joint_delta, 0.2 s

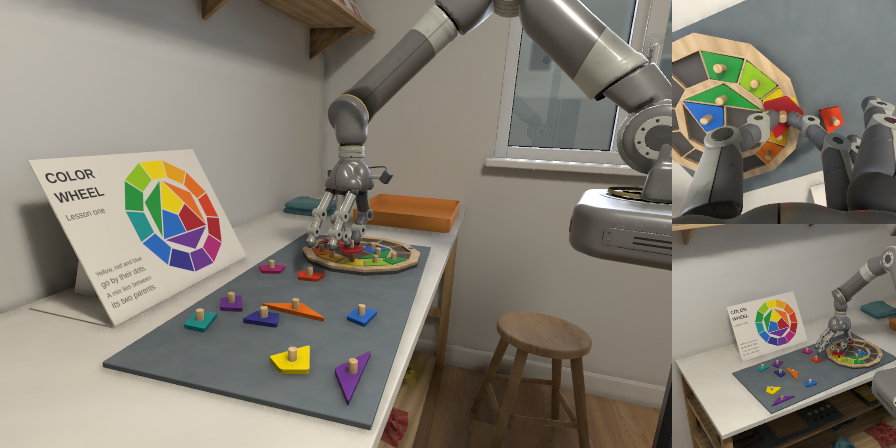R joints 3 39 16 98 -23 57 -84, 602 101 90, -8 6 -100, 11 99 5, 8, tips 0 -18 176, 30 107 170, 0 13 178, -30 105 171. Torso joints 711. Camera 121 934 341, 52 -82 -23, -84 -54 4

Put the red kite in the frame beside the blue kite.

R545526497452482532422492t500504499i500500500m500493498r500500500
